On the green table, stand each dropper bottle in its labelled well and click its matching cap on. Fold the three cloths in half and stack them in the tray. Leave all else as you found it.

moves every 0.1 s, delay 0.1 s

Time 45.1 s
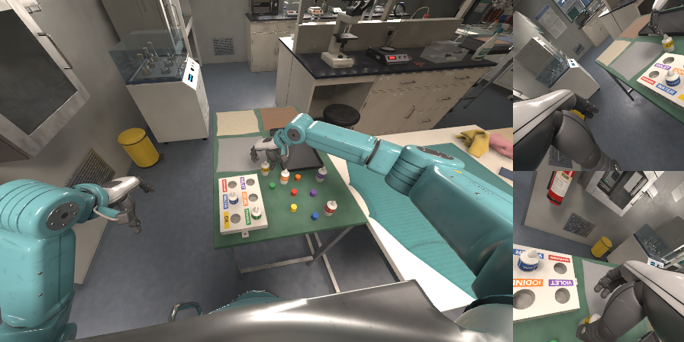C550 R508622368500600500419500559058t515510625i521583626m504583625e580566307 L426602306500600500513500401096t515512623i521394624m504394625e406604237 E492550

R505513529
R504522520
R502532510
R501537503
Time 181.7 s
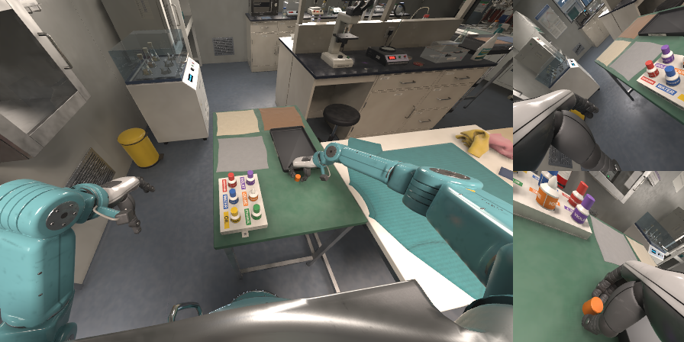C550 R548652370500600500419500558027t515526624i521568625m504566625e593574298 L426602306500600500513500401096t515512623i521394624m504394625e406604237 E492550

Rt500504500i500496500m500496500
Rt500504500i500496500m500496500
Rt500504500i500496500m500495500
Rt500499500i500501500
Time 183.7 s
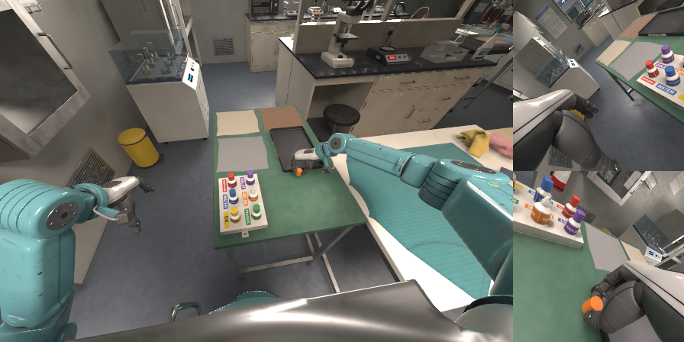C550 R547636370500600500419500558016t516531624i521564625m504560625e601565297 L426602306500600500513500401096t515512623i521394624m504394625e406604237 E492550

R493461496e512478500
R485470491
R475481485
R466491481
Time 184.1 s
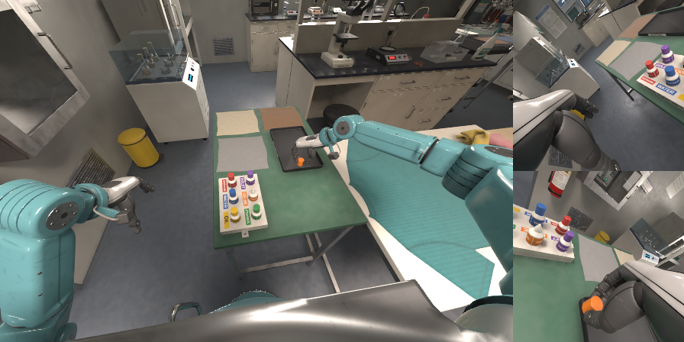C550 R543622367500600500419500559016t516531624i521563625m504560625e604558298 L426602306500600500513500401096t515512623i521394624m504394625e406604237 E492550

R460498478t500508498m500498499
R458500476i500494499
R458500476t501509498m500497499
R459500476i499493498
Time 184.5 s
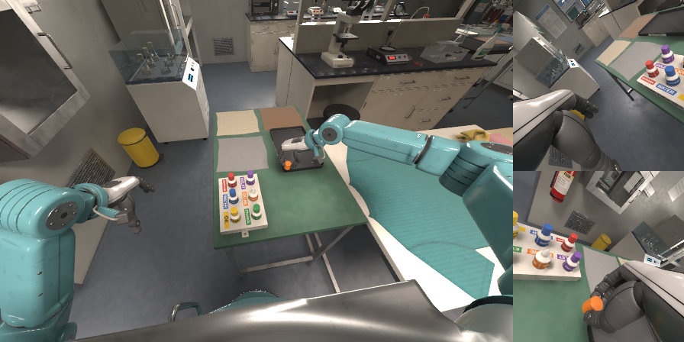C550 R527620358500600500419500558016t515531624i521563626m504560625e601559300 L426602306500600500513500401096t515512623i521394624m504394625e406604237 E492550

R459500476e484504509
R458500476e481504510
R459501477
R462502478
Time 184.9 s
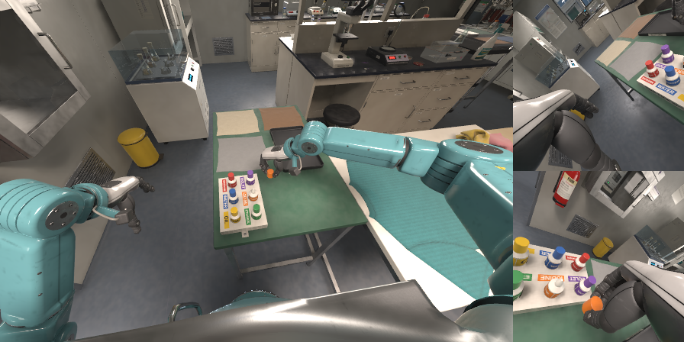C550 R509620348500600500419500558015t516531625i521563625m504559625e593561304 L426601306500600500513500401096t515512623i521394624m504394625e406604237 E492550

R470507482
R481513489
R490515495
R496512498
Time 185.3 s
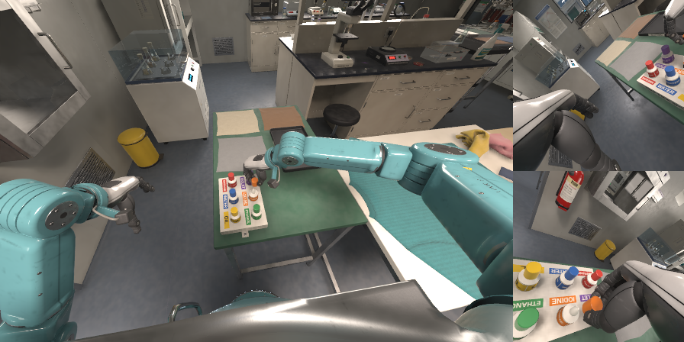C550 R498624342500600500419500558015t516531625i521563625m504559625e586566305 L426601306500600500513500401096t515512623i521394624m504394625e406604237 E492550

R499508499
hold
hold
hold
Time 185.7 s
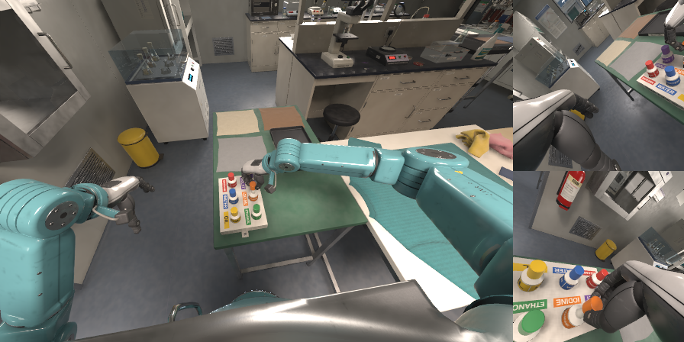C550 R498627342500600500419500558015t516531625i521563625m504559625e586567305 L426601306500600500513500401096t515512623i521394624m504394625e406604237 E492550

R501501500
R501502500
R501504501500501500500
R501505501
R500505500
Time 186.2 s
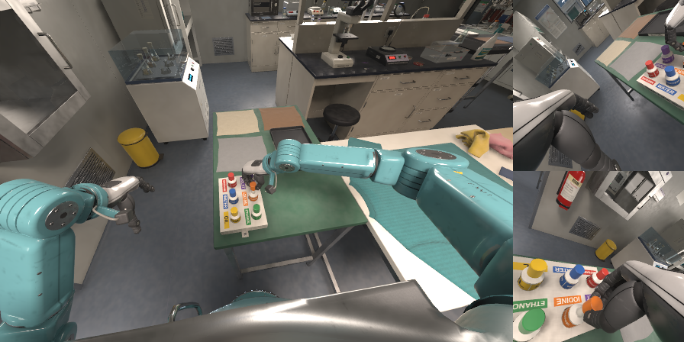C550 R498628342500600500419500559015t516531625i521563625m504559625e586568305 L426602306500600500513500401096t515512623i521394624m504394625e406604237 E492550

R500505500
R500505500
R500505500
R500505500
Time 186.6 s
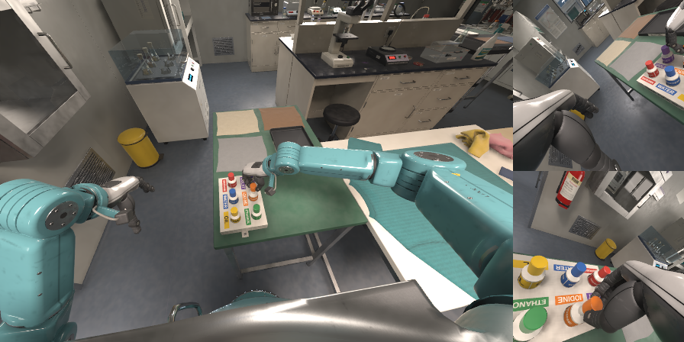C550 R498630342500600500419500559015t516531625i521563625m504559625e585569304 L426602306500600500513500401096t515512623i521394624m504394625e406604237 E492550

R500505500
R500505500
R500505500t500510497
R500504500
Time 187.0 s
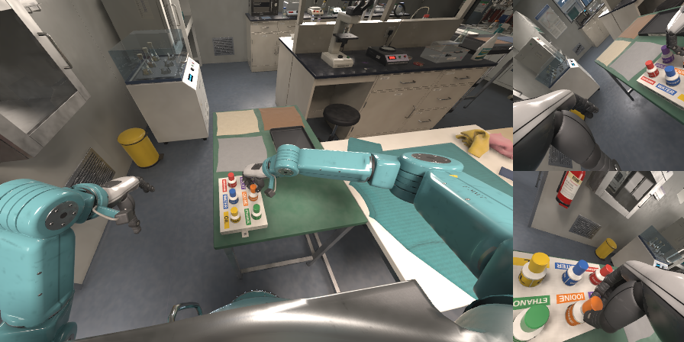C550 R498632342500600500419500559015t516531625i521563625m504559625e585570304 L426601306500600500513500401096t515512623i521394624m504394625e406604237 E492550

R500504500
R500505500
R500505500
R500500500
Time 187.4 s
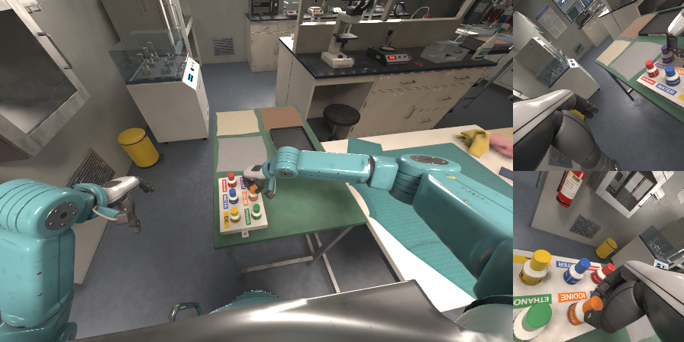C550 R498634342500600500419500559015t515531624i521563625m504559625e585570304 L426601306500600500513500401096t515512623i521394624m504394625e406604237 E492550

hold
hold
hold
hold
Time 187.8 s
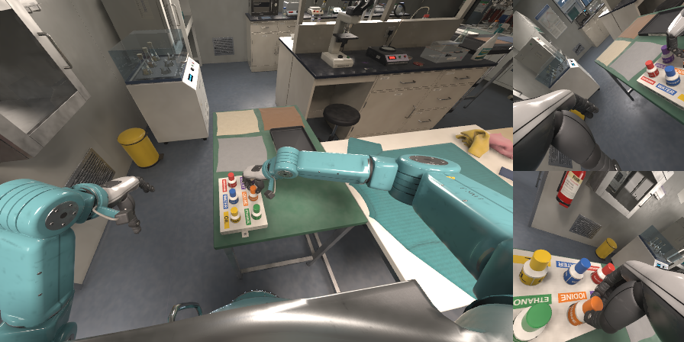C550 R498633342500600500419500559015t515531624i521563625m504559625e585570304 L426602306500600500513500401096t515512623i521394624m504394625e406604237 E492550

hold
hold
R501502500t501516495i500489497m501495498
R501505500t502524491i500484494m501492496
R500507500
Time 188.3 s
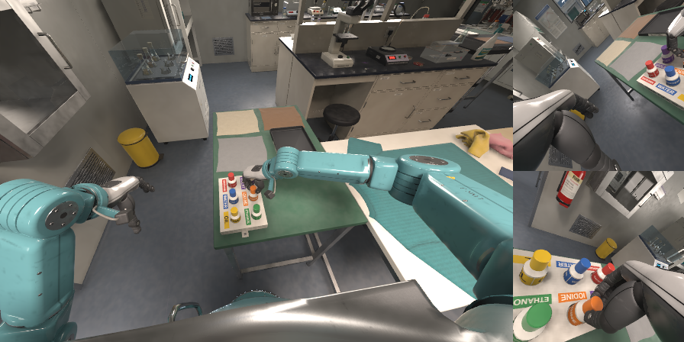C550 R498634342500600500419500559015t515531624i521563625m504559625e585571304 L426601306500600500513500401096t515512623i521394624m504394625e406604237 E492550

R500509500t503524491i499484494m500493497
R501510499
R501510499
R501510500
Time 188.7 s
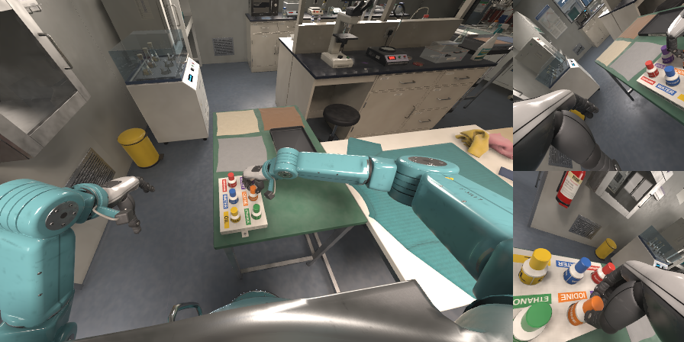C550 R498634342499600501419499559014t515531624i521562625m504558624e585571304 L426602306500600500513500401096t515512623i521394624m504394625e406604237 E492550

R501511500
R501512499
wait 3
R501512499
hold
hold
R501509499
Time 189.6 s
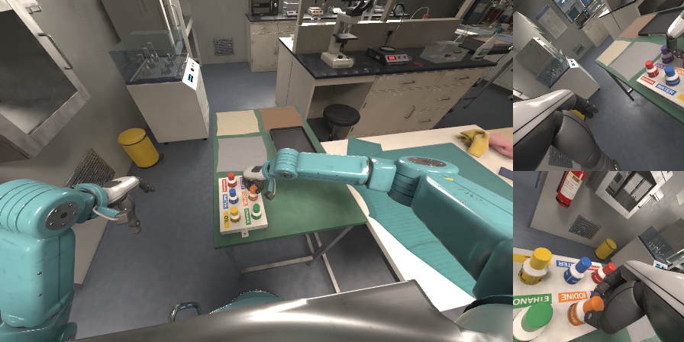C550 R498635343499600501419499559013t515531624i521561624m504557624e584571304 L426601306500600500513500401096t515512623i521394624m504394625e406604237 E492550

R501507499
R501505499
R501502499
R501501499
R501499500
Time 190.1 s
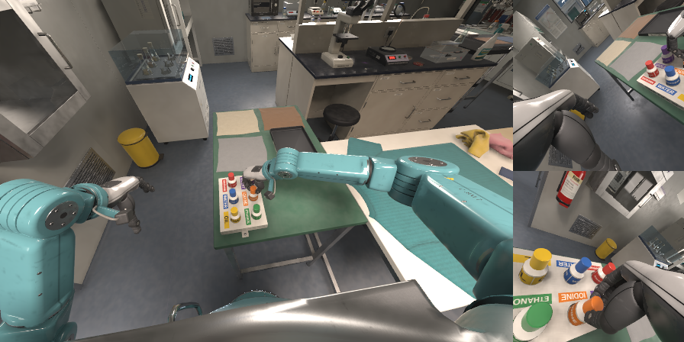C550 R498634342500600500419500559014t515531624i521561625m504558624e585571303 L426601306500600500513500401096t515512623i521394624m504394625e406604237 E492550

R501498500
R500497500
hold
hold
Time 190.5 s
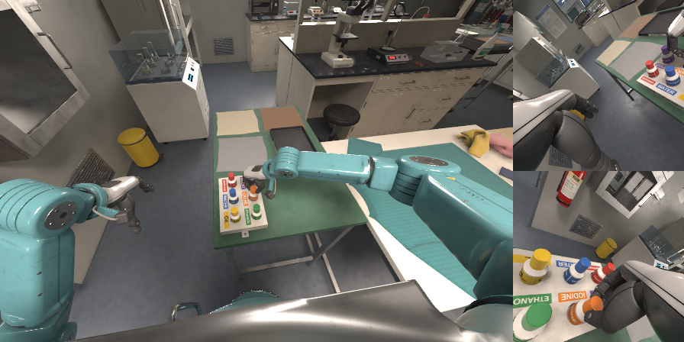C550 R498633342500600500419500559014t515531624i521562625m504558624e585571303 L426601306500600500513500401096t515512623i521394624m504394625e406604237 E492550

hold
R500501500
hold
R501502499
R501502499
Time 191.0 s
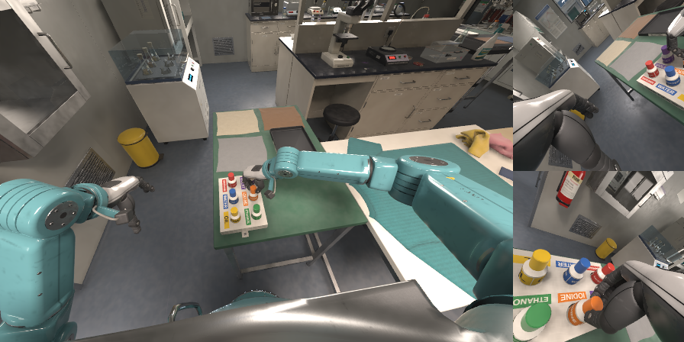C550 R498634342500600500419500559014t515531624i521562625m504558624e585571303 L426601306500600500513500401096t515512623i521394624m504394625e406604237 E492550

hold
R500501500
hold
hold
